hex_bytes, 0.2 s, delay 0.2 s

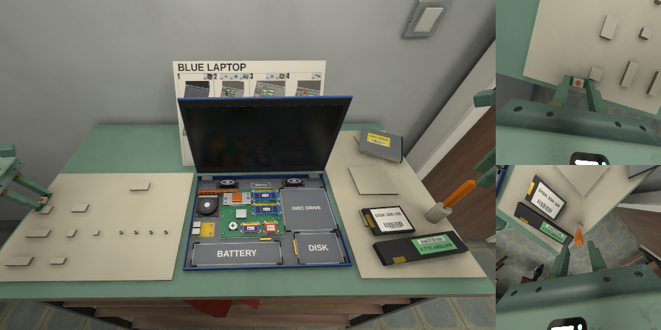R 469 328 278, 1 100 0, 54 0 84, 34. L -556 481 326, 34 94 4, 11 0 -99, 32. Base. Head -1 47. Camera 509, 0 74 68, 100 0 0

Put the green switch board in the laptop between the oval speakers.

800800800800800800B057FE8027F980980A803FFF800800800800800
